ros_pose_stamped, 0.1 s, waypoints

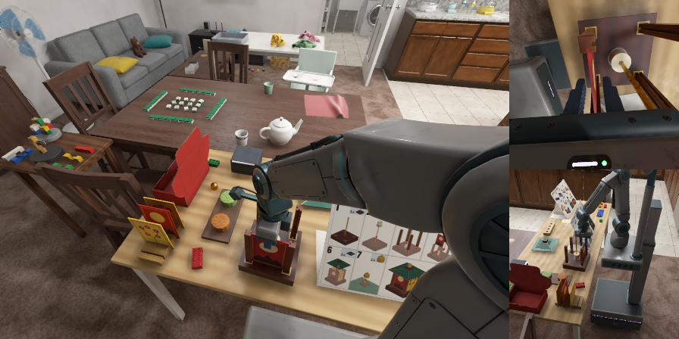R 303 198 190, 0 0 -100, 100 -6 0, 24. Base. Camera 3 169 725, 70 16 -69, 23 -97 0
pose: {position: {x: 0.3030, y: 0.1983, z: 0.1899}, orientation: {x: -0.729, y: -0.684, z: 0.001, w: 0.002}}
gripper: {position: 0.0240}
base: {forward: 0.0000, left: 0.0000, turn_left: 0.000}

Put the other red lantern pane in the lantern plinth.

pose: {position: {x: 0.3030, y: 0.1982, z: 0.1904}, orientation: {x: -0.725, y: -0.688, z: 0.001, w: 0.002}}
base: {forward: 0.0001, left: 0.0000, turn_left: 0.000}
